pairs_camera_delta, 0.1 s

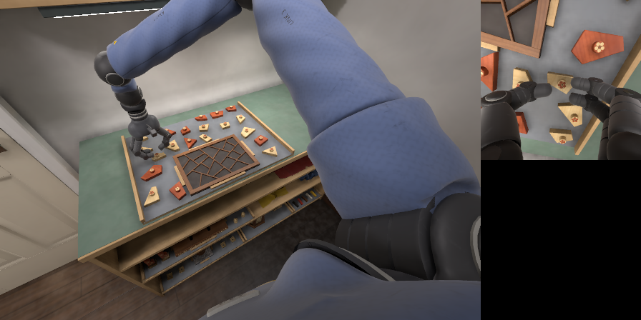R -361 -36 796, 0 68 73, -73 50 -47, 29, tips 0 -26 159, 15 25 160, -15 25 160. Base. Camera 1434, 0 -69 -73

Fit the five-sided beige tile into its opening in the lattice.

position x=+0 y=+4 z=+5 grip=-6 thumb thumb_x=+0 thumb_y=+7 thumb_z=+0 index index_x=+0 index_y=-5 index_z=+0 middle middle_x=+0 middle_y=-5 middle_z=+0
